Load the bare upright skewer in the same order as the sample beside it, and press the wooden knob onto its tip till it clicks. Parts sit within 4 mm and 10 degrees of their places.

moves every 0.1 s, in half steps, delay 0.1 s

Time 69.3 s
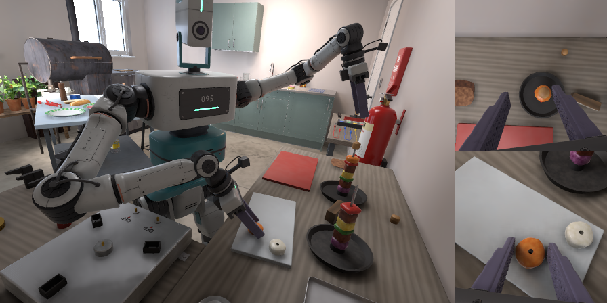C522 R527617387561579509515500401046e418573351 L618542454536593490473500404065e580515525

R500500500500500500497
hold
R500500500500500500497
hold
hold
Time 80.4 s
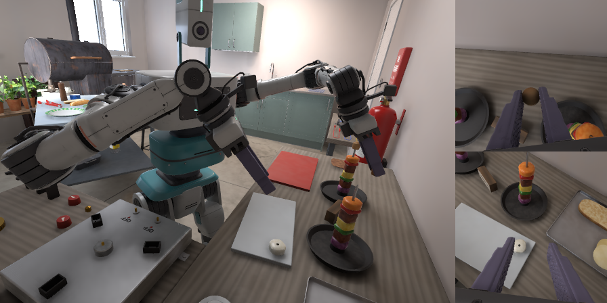C522 R523564362561579505507500400050e418548343 L599566391552585487475500403025e578511473

L451488476500516500500
R500500500 L460494481500512500500
L461494480499512502500
L447494475499516502500
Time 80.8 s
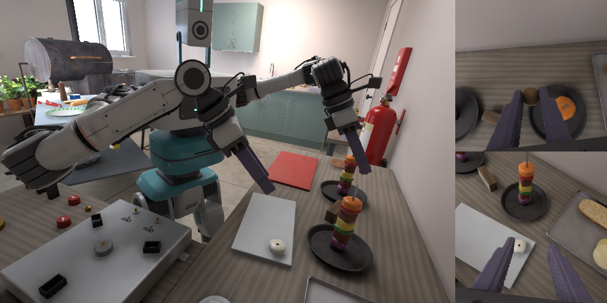C522 R523564362561579505507500400050e418548343 L589563385549585481463501407025e576509470

L437496469500520500500
L447498475500518500500
L466500483500512500500
L482500491
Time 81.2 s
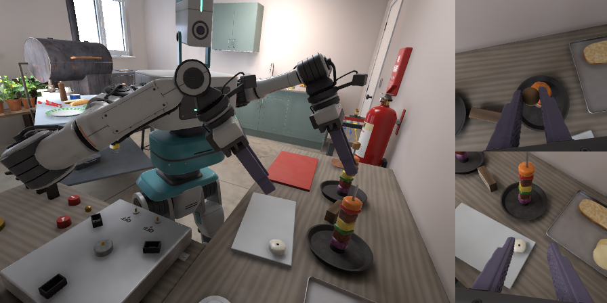C522 R523564362561579505507500400050e418548343 L577562380546585475451500413025e574509466

L491500497500502500500
L496500499500502500500
hold
hold
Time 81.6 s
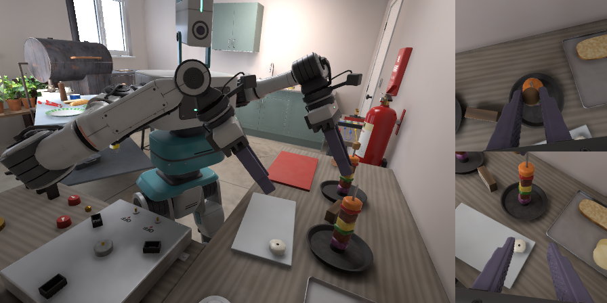C522 R523564362561579505507500400050e418548343 L575562379546585474449500414025e573509466

L513502492
L527504484
L533510480e498504495
L528514482
